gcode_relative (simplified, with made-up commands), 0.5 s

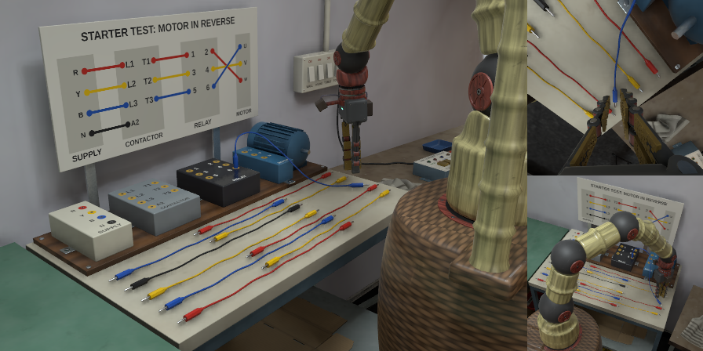R 517 -335 66, -5 -6 -100, 75 -66 0, 19. Base. Camera -239 847 561, 63 -69 -35, -74 -67 -1

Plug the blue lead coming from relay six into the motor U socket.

G91 G1 X-2.0 Y-0.9 Z-19.8 A0.1 B0.1 C-1.3 S19.1
